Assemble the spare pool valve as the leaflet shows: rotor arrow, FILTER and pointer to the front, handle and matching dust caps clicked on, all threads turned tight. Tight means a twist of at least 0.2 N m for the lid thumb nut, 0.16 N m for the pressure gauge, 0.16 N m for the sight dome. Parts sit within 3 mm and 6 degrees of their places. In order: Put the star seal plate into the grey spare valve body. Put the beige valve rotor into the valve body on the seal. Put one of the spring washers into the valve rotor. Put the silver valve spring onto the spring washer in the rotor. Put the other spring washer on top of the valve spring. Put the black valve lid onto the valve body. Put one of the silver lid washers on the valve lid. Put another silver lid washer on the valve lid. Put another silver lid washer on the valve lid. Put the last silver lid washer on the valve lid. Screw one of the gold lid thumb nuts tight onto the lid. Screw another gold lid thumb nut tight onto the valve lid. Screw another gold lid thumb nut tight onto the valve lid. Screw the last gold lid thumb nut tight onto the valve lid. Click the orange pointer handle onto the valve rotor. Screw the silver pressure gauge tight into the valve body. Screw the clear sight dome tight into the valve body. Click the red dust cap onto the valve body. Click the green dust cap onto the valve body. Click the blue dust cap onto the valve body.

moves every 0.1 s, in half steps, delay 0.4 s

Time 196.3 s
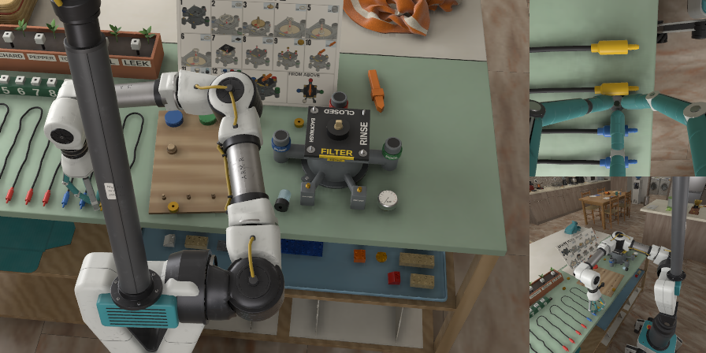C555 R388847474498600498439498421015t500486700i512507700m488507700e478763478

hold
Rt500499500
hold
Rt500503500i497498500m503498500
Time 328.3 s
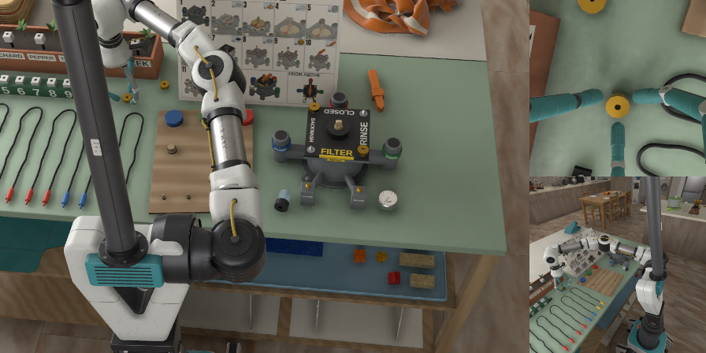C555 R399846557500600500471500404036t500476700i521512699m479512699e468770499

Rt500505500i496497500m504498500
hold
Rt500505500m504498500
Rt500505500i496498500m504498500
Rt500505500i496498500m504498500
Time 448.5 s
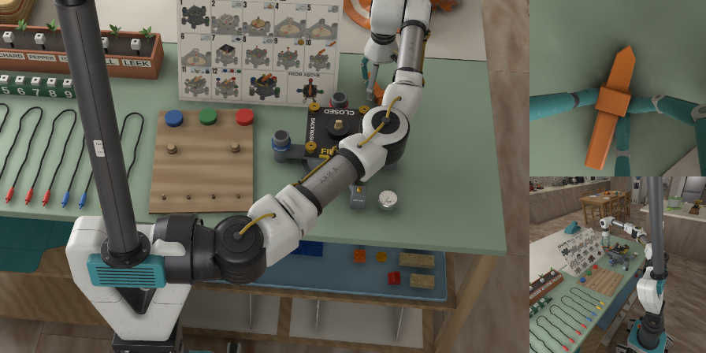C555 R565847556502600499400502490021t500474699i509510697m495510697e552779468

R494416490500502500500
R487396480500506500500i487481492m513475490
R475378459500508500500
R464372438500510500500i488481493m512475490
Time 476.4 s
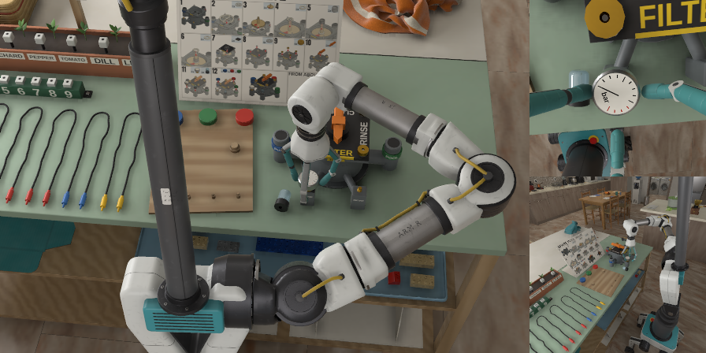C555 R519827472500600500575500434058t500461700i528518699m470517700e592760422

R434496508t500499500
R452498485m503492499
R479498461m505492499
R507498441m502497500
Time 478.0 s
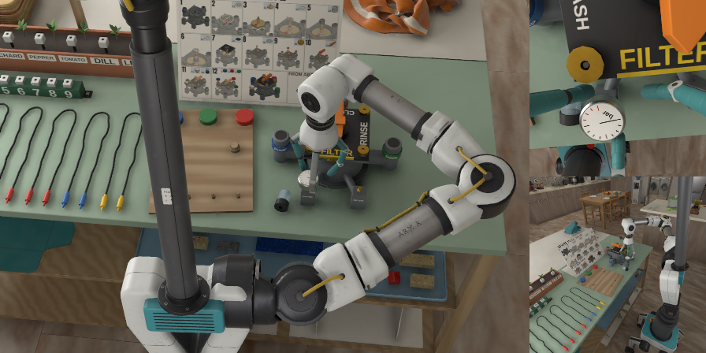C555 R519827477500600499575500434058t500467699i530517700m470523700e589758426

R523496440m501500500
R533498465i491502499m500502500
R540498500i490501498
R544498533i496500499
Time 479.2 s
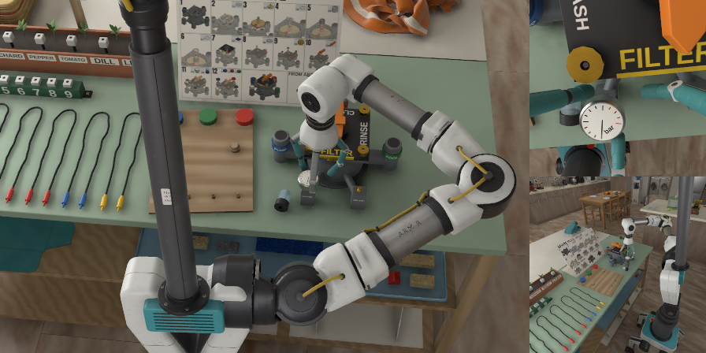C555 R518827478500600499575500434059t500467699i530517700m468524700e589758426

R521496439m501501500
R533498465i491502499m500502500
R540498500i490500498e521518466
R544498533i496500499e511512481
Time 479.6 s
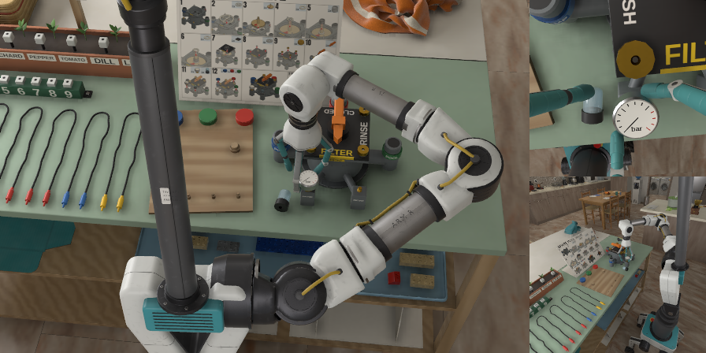C555 R513828475500600500575500434058t500466700i535515700m470515699e588758427

R539500548i501500500e505508494
R509500545t500506499e493496514
R475498532t500506499
R450496516t500502500
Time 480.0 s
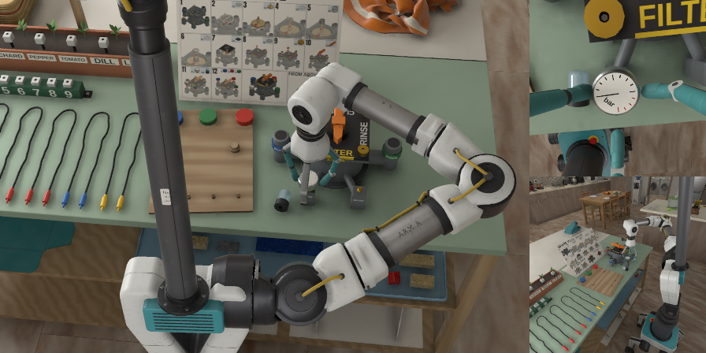C555 R519827472500600500575500434058t500460700i528517699m471517699e592760421

R446496501t500499500m500496500
R471498486m502492499
R501498476t500499500m504492499
R514498476
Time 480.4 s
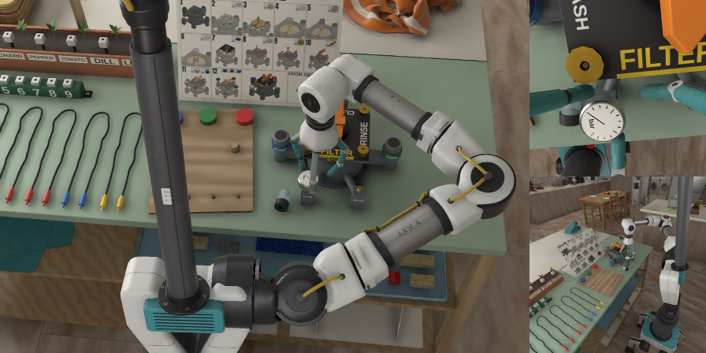C555 R518828478500600499575500434059t500467699i530517699m468524700e589758425

Rm501500500
Rm500502500
hold
hold
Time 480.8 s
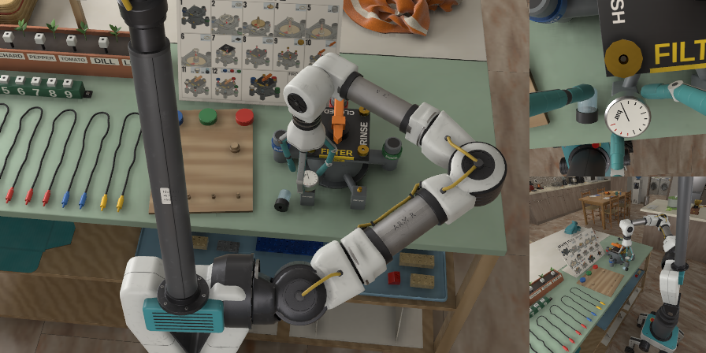C555 R516828475500600500575500433055t500465699i530517699m470515699e589758425

R494496479
R493496463
R506496470
R524498496
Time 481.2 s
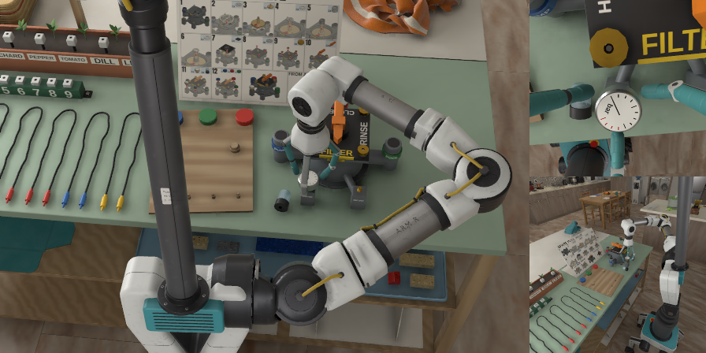C555 R517828474500600500575500433056t500465699i530517699m471517699e590759425

R536498526
R535500542t500503500e507504490
R509500540t500506499e492492512
R474498532t500506499e479486534
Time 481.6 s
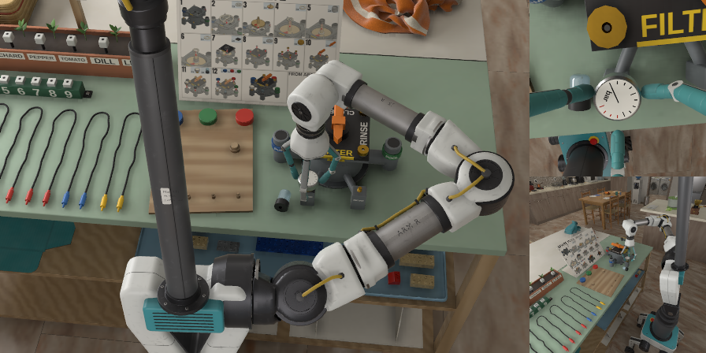C555 R517827470500600500575500433057t500464699i530517699m471517699e591760422

R443498521t500502500e470480548
R433498510t500499500
R453496486m502491500
R479498461t500499500m505491499
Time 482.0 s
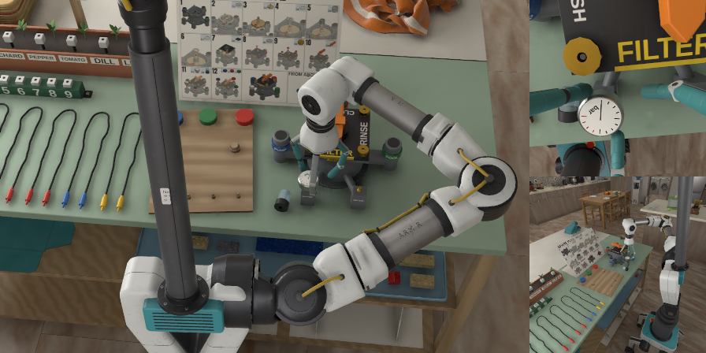C555 R520828477500600499575500433057t500467699i530517699m470520699e591759423

R507498441m502497500
R521498439i497501500m501501500
R533498465i492502499m500502500
R540498500i490500499
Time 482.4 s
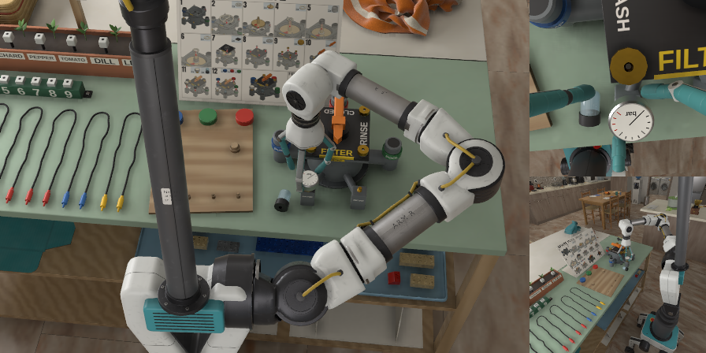C555 R512828477500600500575499433057t500466699i530517699m469517699e587756429

R544498533i496500500
R539498548i500500501
R509498545e493496514
R475498532t500506499i502499500e479486534
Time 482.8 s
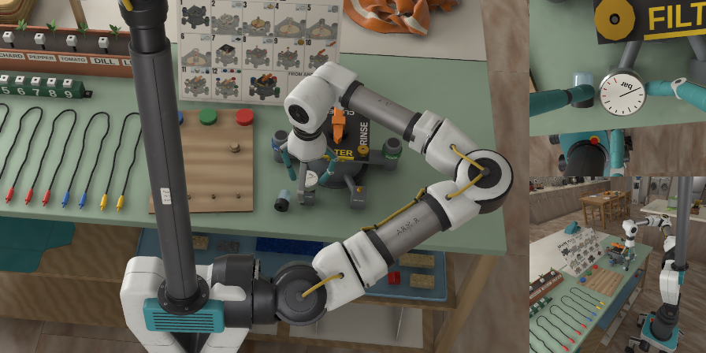C555 R516827470500600500575500434056t500466699i530518699m471517699e592760422

R450498516t500502500e474478539
R446498501t500500501m500496500
R471498486m502492500
R499498475t500499500m504492500
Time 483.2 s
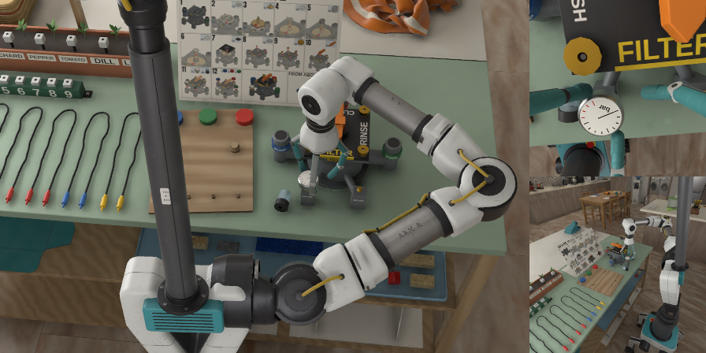C555 R521828476499600499575500434056t500465699i529518700m470518699e591760424

R514498476
Rm501500500
Rm500502500
hold
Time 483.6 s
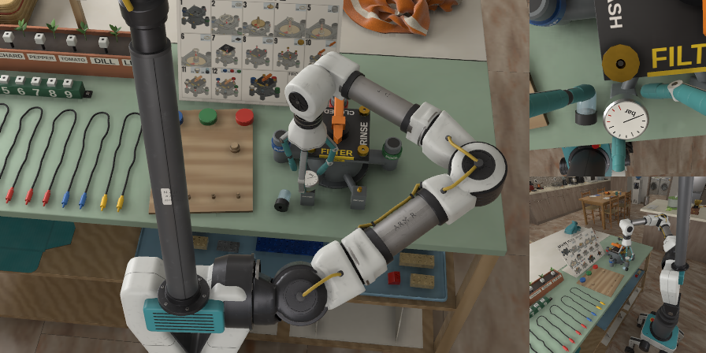C555 R515828477500600500575500434056t500466700i530517700m469517700e588757427

hold
Rt500505500i495498500m505497500
hold
R498498499t500505500i496498500m505497500
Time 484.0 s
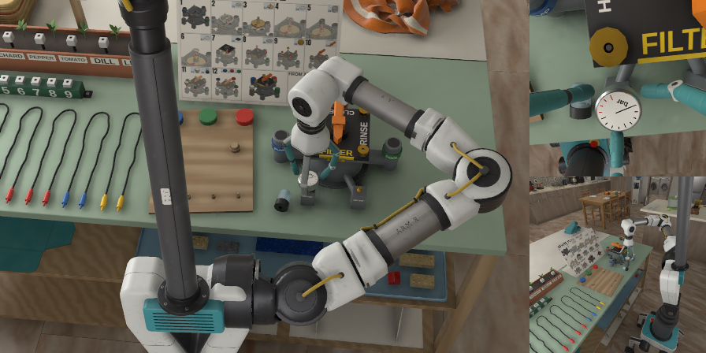C555 R517828475500600500575500433056t500466700i530517700m471517700e590759425

Rt500505500i496497500m505497500
Rt500505500i496497500m501500500
Rt500501500i500499500
Rt500507498i491495497m511494497
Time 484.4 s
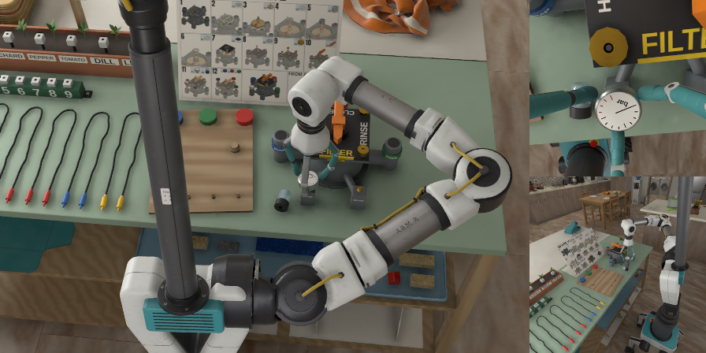C555 R517828474500600500575500433045t500471699i525515700m475515700e590758425

Rt500514496i482490494m521488493
Rt500520494i475486491m527484490
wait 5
R498496499500512500500
R498496499500534500500
R498496499502554501500
R498496499502566501500
R499496497502560501500i475487492m524482491e502498492
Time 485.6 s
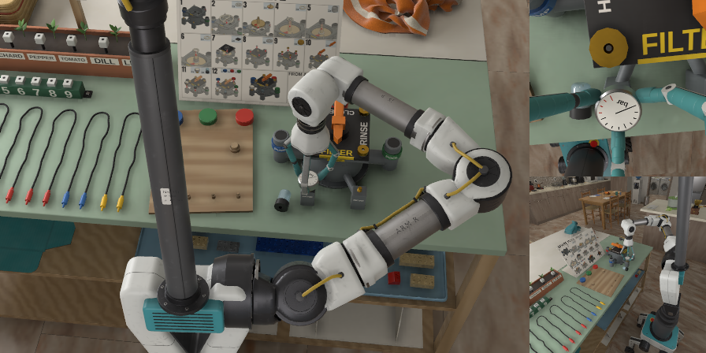C555 R517828475500600500575500433040t500475699i523514699m477514699e590759425

R500496500500546500500i474489492m523481491
R500496500500530500500
R498498499500498500500i472491491m521480491
hold
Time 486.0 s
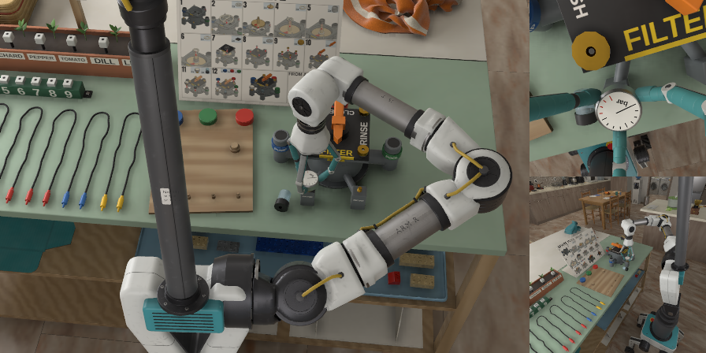C555 R516828474500600500553500415040t500475699i524512699m478516699e590758424

hold
hold
hold
Rt500515496i477491493m519483493
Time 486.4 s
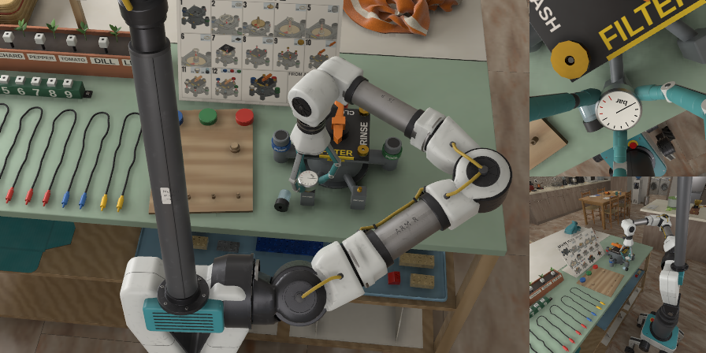C555 R516828474500600500542500409040t500475699i524512699m478515699e590758424

R499496497t500506499i490496498m508493498
R499494497t500499500i501500500m499500500
Rt500499500i501501500m499501500
R496492498t500499500i501501500m499501500
R496486498t500499500i501501500m499501500
R496468498t500496500i504502500m496502500
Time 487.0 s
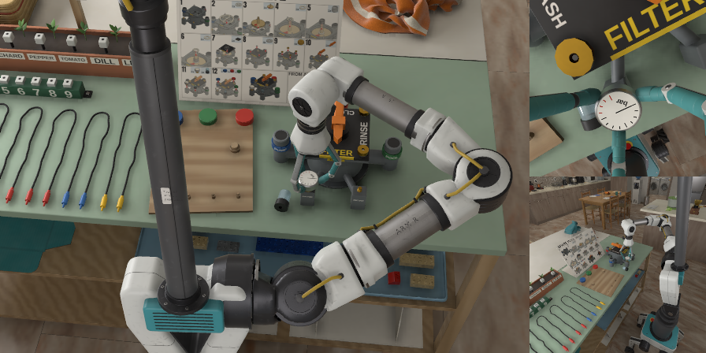C555 R517828474500600500545500411043t500473699i525513699m476515700e590758424

R495452497500502500500t500492500i506504500m493503500
R484448497500512500500m494502500
R468456498500526500500
R453470500500548500500e475468524
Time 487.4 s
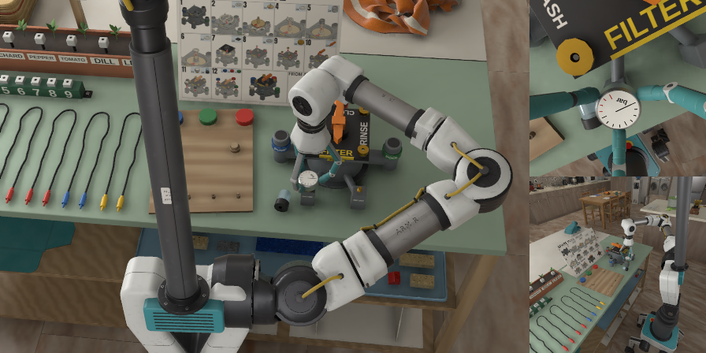C555 R517826474500600500545500411047t500471699i527515699m474517700e590757424

R445484500500568500500e472464526
R443500499500582500500
R445516498500586500500
R459532498500574500500
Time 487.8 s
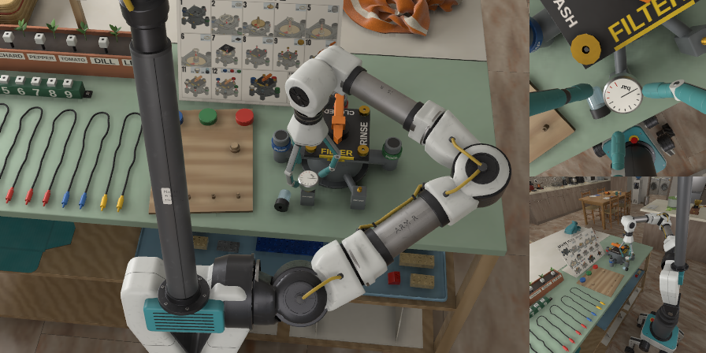C555 R512818475500600500529500404060t500464699i531518699m469519700e587753426

R472544498500558500500
R486560497500536500500
R494570499e504522511
R496570498
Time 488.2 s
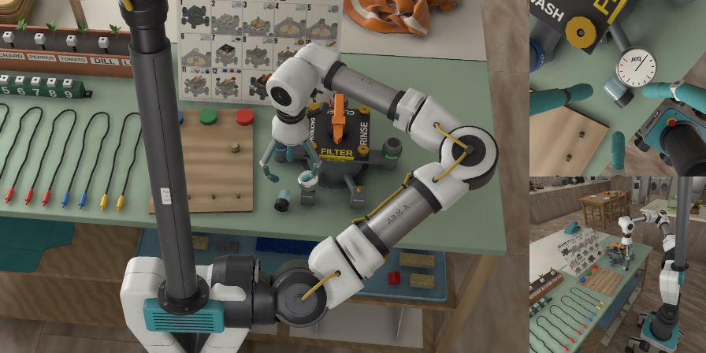C555 R504820475500600500488500401060t500464699i531518699m469519700e582748431

R498556499
R499534497
R499516497
hold
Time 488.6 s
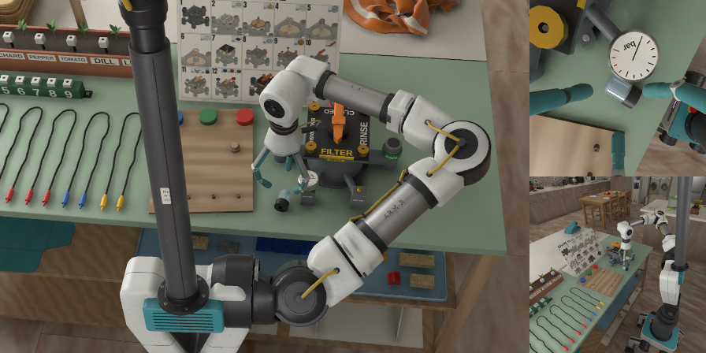C555 R503831475501600500473500404060t500464699i532518699m469519700e581751434

hold
hold
R496502498t500502500i498499500m503498500
R496508498t500504499i495497499m506496498
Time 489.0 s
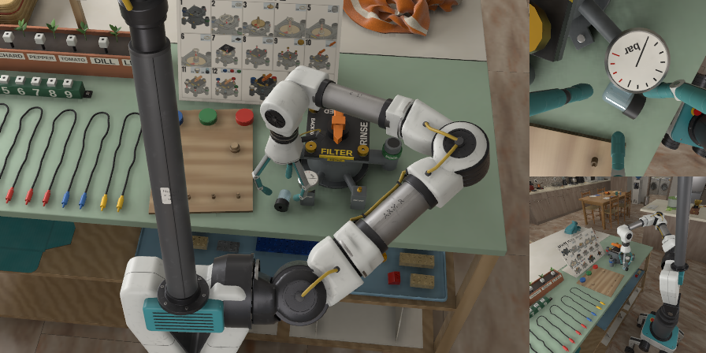C555 R503836474500600500473500404060t500464699i532518699m469519700e581752435

R496514498t500518496i478487494m523486493
R498520499t500503500i498499500m501499500
R498526499t500512498i485492497m513492497
R498532499t500492502i510506503m489506503
R498532499t500494502
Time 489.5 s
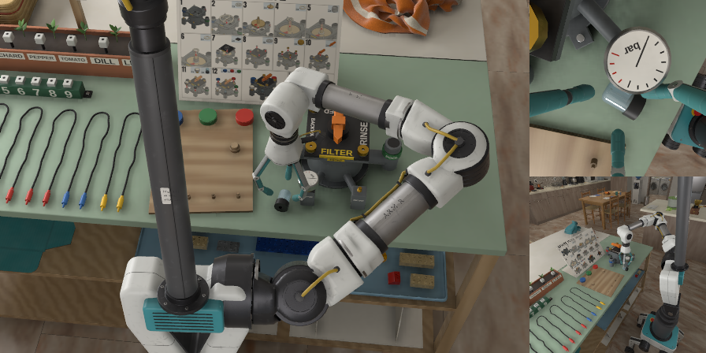C555 R503838474500600500473500404030t500476697i518510696m483510696e581753435

R498528499
R496522498
R497516496m499501501
R499510497
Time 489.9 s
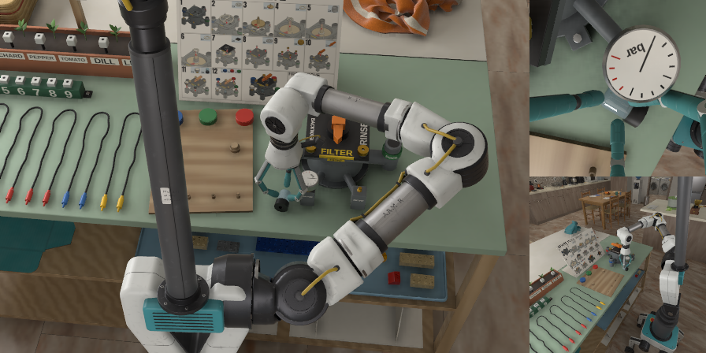C555 R503842475500600500473500404043t500471699i524514699m477513698e581755437

hold
hold
hold
Rt500504500i498499501m503498500
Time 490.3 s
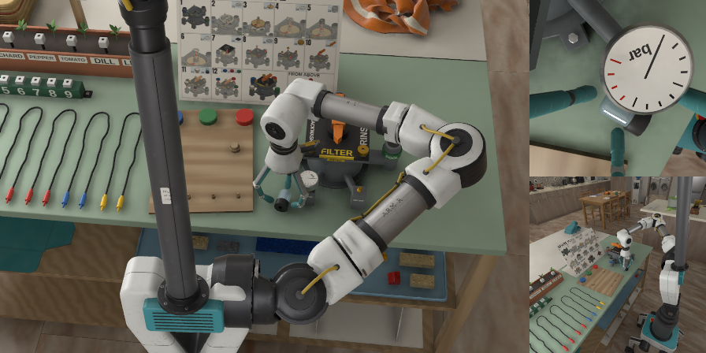C555 R503846475500600500473500404050t500469700i527516699m473516700e581756437

Rt500506500i496498501m505497500
Rt500506500i496498500m505497500
Rt500506500i495497500m505497500
Rt500506500i495497500m505497500
Rt500506500i495497500m505497500
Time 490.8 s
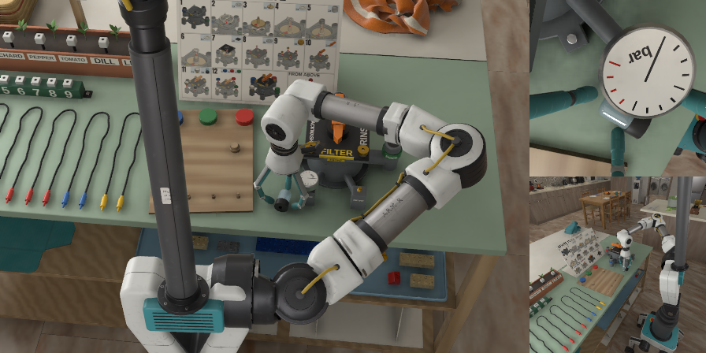C555 R503846475500600500473500404044t500472700i525515700m475514700e581757437

Rt500506500i495497500m505497500
Rt500502499i497498499m502499499
Rt500507498i491495497m509495497
Rt500512496i485491494m516491494
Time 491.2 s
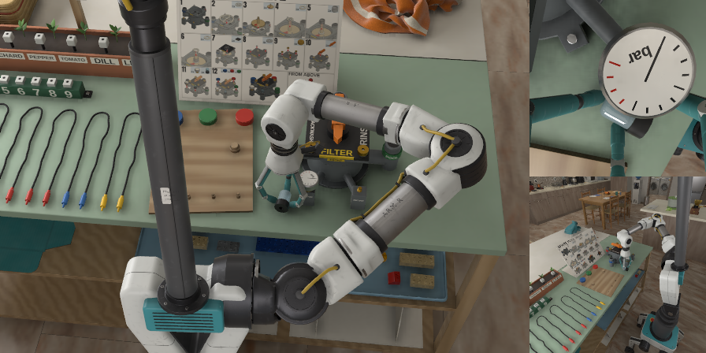C555 R503846475500600500473500404031t500479700i520512700m481511700e581757437

Rt500514495i482489493m519489493
hold
R496496498i483490494
R496492498i482490494
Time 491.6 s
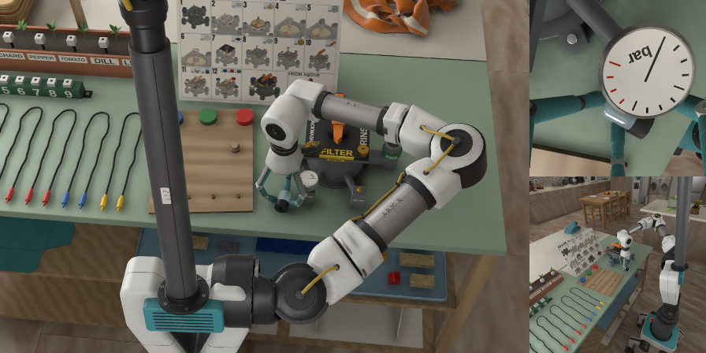C555 R503846475500600500473500404027t500482699i518511699m482510700e581757437

R496484498
R498464499e503486488
R499440497e507478481
R498410499e502468479
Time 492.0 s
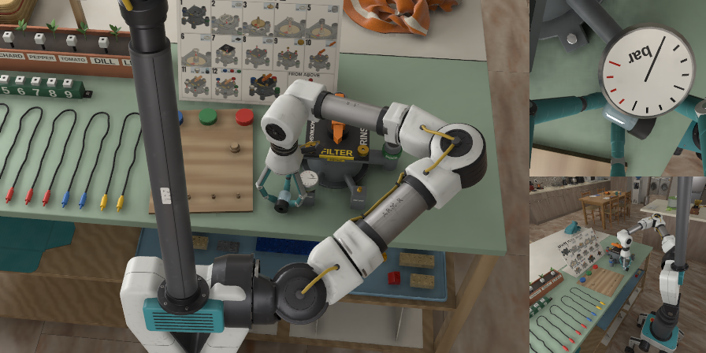C555 R503846475500600500473500404026t500483698i518511699m482510699e581756437

R497390496500498500500e502468477
R495394496500486500500e501472480
R493414492500470500500e498478486
R488442488498446499500e497490496
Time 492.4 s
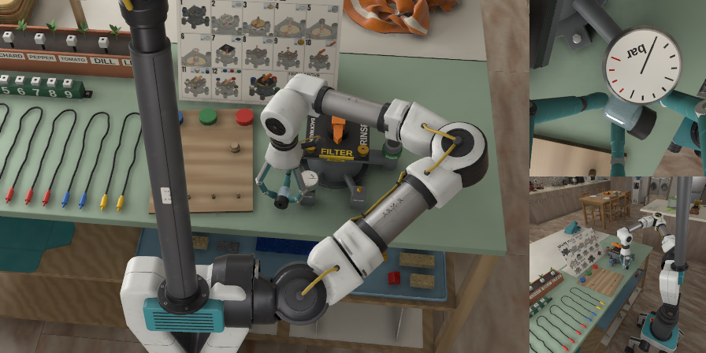C555 R503838475500600500473500404026t500483698i518511699m482510699e581753435

R484466483498426499500e502500501
R481490480498410499500t500511497i482491494m519490493e501510507
R482506478500402500500e503518508
R484518479501398498500e505526512
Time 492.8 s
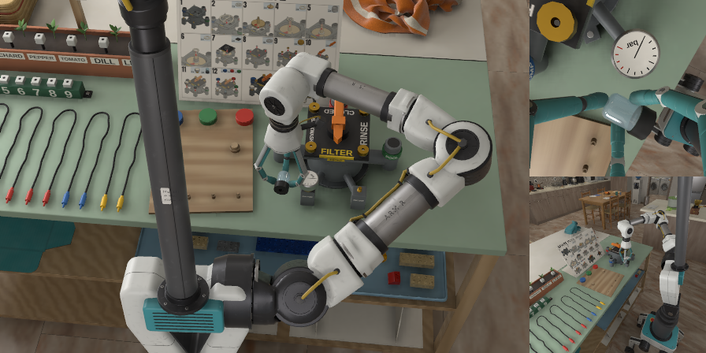C555 R502823474500600500486500401026t500483698i518511699m482510699e581748433

R486524484501396498500e505526512
R489528486500396500500e504528511
R490530488500396500500e505528509
R493532492500396500500e510532507
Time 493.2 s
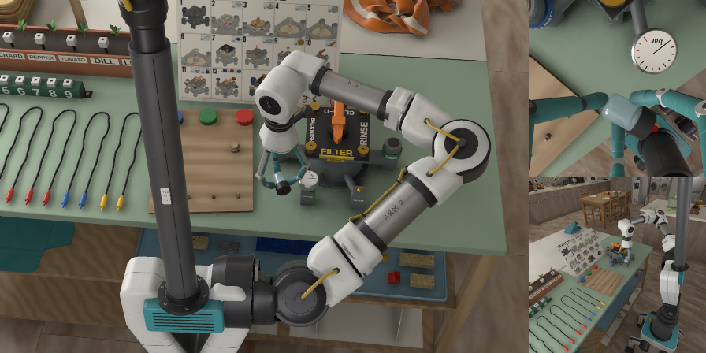C555 R499823471500600500545500411026t500483699i518511699m482510699e580750435

R495532493500398500500e508530506
R495528496500408500500
R495528497500420500500
R495538496500444500500
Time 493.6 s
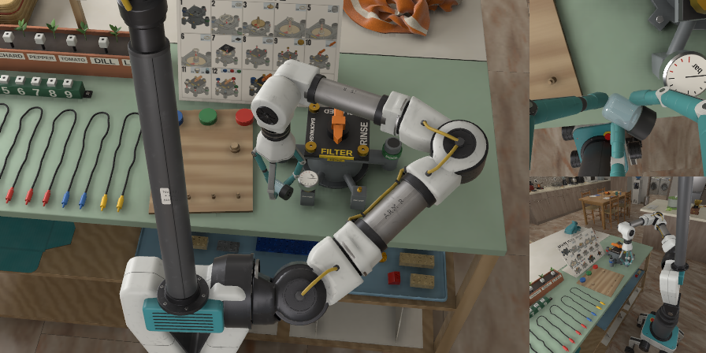C555 R498828469500600500584500445026t500483699i518511699m482510699e580753437

R496554498500468500500
R498558499
R499552497
R497532496
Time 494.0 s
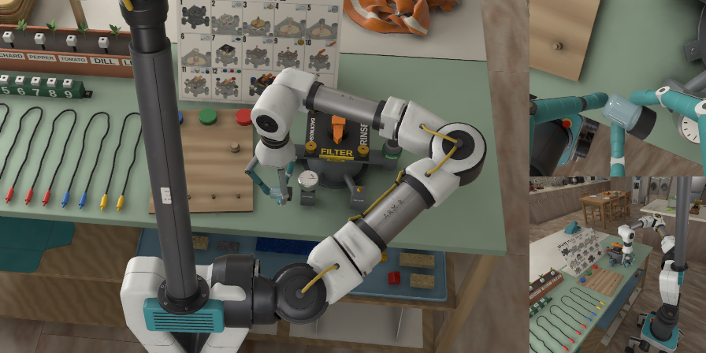C555 R498835469500600500600500492026t500483699i518511699m482510699e581758439

Ri482492494m520491493
hold
R498498499
hold
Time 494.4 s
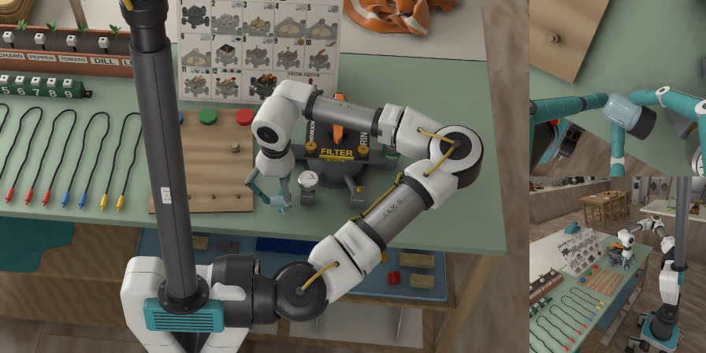C555 R498842469500600499600500496026t500483699i518511699m482510699e581762440

hold
R498500499
R498504499
R498508499
R499510497
R497512496
R497512496
